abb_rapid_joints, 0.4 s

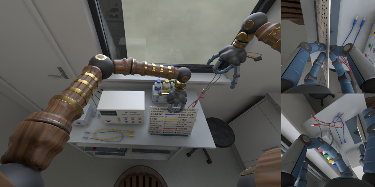R joints 69 90 -79 95 90 -100 -75, 669 -502 1274, 0 0 -100, -21 98 0, 0, tips 0 -7 163, 115 0 177, 0 9 163, -115 0 177. L joints -3 85 -101 85 94 -79 -49, 536 -230 1062, -14 0 -99, 72 69 -10, 14, tips 0 14 179, 20 -1 179, 1 -20 179, -14 0 179. Torso joints 503. Base. Head 0 50. Camera 115 -5 1743, 64 0 -77, 0 -100 0
T_ROB_R: MoveAbsJ [68.7,89.5,-79.4,95.5,90.3,-100.5,-75.4], vmax, fine, tool0;
T_ROB_R: g_MoveTo 0.0;
T_ROB_R: Set_thumb [0.0,-7.2,163.2];
T_ROB_R: Set_index [115.4,0.0,176.9];
T_ROB_R: Set_middle [0.0,9.0,163.3];
T_ROB_R: Set_ring [-115.2,0.0,176.8];
T_ROB_L: MoveAbsJ [-3.1,84.6,-101.1,84.8,93.8,-78.6,-49.4], vmax, fine, tool0;
T_ROB_L: g_MoveTo 13.8;
T_ROB_L: Set_thumb [0.0,13.5,178.8];
T_ROB_L: Set_index [19.7,-0.8,179.1];
T_ROB_L: Set_middle [0.8,-19.9,179.3];
T_ROB_L: Set_ring [-13.8,0.0,179.2];
Set_torso [503.1];
Set_base [0.0,0.0,0.0];
Set_head [0.1,50.1];

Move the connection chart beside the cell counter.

T_ROB_R: Set_thumb [0.0,1.4,156.1];
T_ROB_R: Set_index [115.4,0.0,177.5];
T_ROB_R: Set_middle [0.0,-4.4,153.1];
T_ROB_R: Set_ring [-115.4,0.0,176.5];
T_ROB_L: g_MoveTo 6.3;
T_ROB_L: Set_thumb [0.0,6.8,179.1];
T_ROB_L: Set_index [17.5,-0.2,177.9];
T_ROB_L: Set_middle [0.0,-17.9,178.2];
T_ROB_L: Set_ring [-6.0,-0.2,178.5];
Set_base [0.0,-0.1,0.0];
